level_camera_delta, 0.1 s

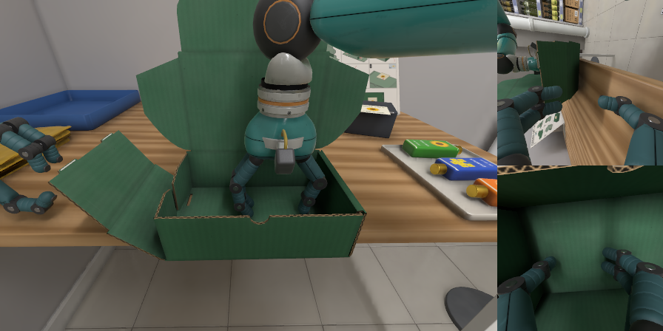R 41 222 262, 0 100 0, -100 0 2, 68, tips 0 -45 145, 12 41 145, -12 40 145. L -269 173 252, 92 40 4, -40 92 0, 47, tips 0 33 130, 12 -31 131, -12 -32 131. Base. Head 0 30. Camera 240, 0 50 87, 100 0 0

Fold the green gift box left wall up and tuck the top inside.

R501507499500500501499t500500500i500499500m500500500 L515510501500500507499t500500500i500500500m500500500 B500500500
